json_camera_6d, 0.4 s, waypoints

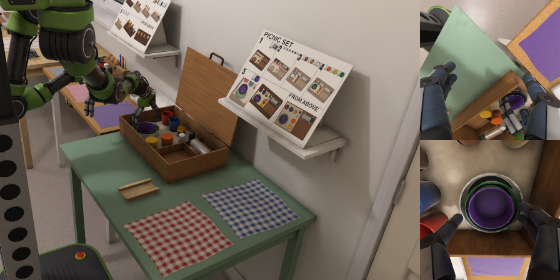R -304 -87 2000, -8 87 49, -76 26 -59, 97, tips 0 -58 145, 12 57 146, -12 57 146. L -510 -149 1897, -9 86 50, 30 -45 84, 118, tips 0 68 146, 12 -67 147, -12 -67 147. Base. Camera 1027, 9 -86 -49
{"right": {"position": [-0.304, -0.087, 2.000], "rotation": [0.644, 0.423, -0.638, -0.761, 0.264, -0.592], "gripper": 0.097, "thumb": [0.000, -0.058, 0.145], "index": [0.012, 0.057, 0.146], "middle": [-0.012, 0.057, 0.146]}, "left": {"position": [-0.510, -0.149, 1.897], "rotation": [-0.949, -0.225, 0.219, 0.301, -0.450, 0.841], "gripper": 0.118, "thumb": [0.000, 0.068, 0.146], "index": [0.012, -0.067, 0.147], "middle": [-0.012, -0.067, 0.147]}, "base": [0.000, 0.000, 0.000]}

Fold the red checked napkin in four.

{"right": {"position": [-0.288, -0.144, 1.961], "rotation": [0.559, 0.497, -0.664, -0.820, 0.207, -0.534], "gripper": 0.097, "thumb": [0.000, -0.058, 0.145], "index": [0.012, 0.057, 0.146], "middle": [-0.012, 0.056, 0.147]}, "left": {"position": [-0.510, -0.149, 1.897], "rotation": [-0.949, -0.225, 0.219, 0.301, -0.451, 0.840], "gripper": 0.118, "thumb": [0.000, 0.068, 0.146], "index": [0.012, -0.067, 0.147], "middle": [-0.012, -0.066, 0.147]}, "base": [0.000, 0.000, 0.000]}
